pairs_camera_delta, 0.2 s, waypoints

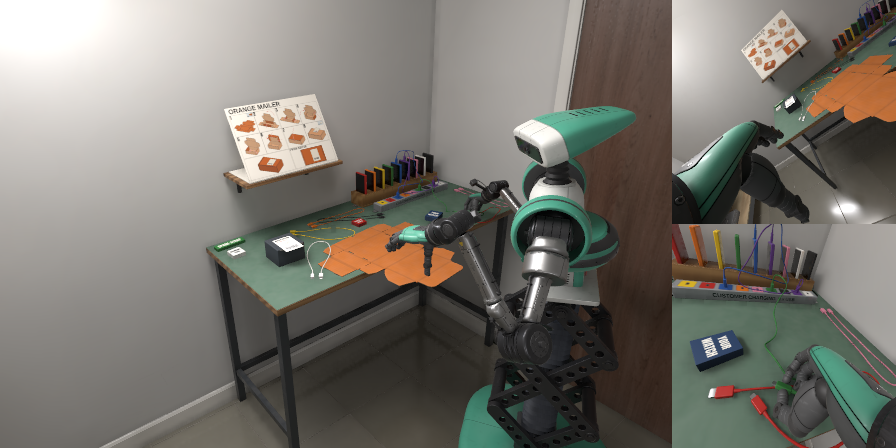R 589 -39 2166, -37 85 37, -6 -42 91, 2, tips 18 35 106, 18 59 108, 6 44 68, -10 41 61, -22 40 55. L 205 93 1294, -12 79 60, 60 54 -59, 96, tips 15 12 123, 21 -106 124, 4 -106 125, -13 -107 122, -28 -104 102. Base. Camera 1763, -4 -91 -42

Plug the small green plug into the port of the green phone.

R: position x=-11 y=+6 z=-11 rotation rx=+0.7 ry=+11.4 rz=+5.4 grip=-2 thumb thumb_x=+0 thumb_y=+2 thumb_z=-1 index index_x=+0 index_y=-2 index_z=-1 middle middle_x=+0 middle_y=+0 middle_z=+1 ring ring_x=+0 ring_y=+0 ring_z=+1 little little_x=+0 little_y=+0 little_z=+0 | L: rotation rx=+0.1 ry=-0.1 rz=+0.1 | base forward=+0 left=+0 turn_left=+0.0
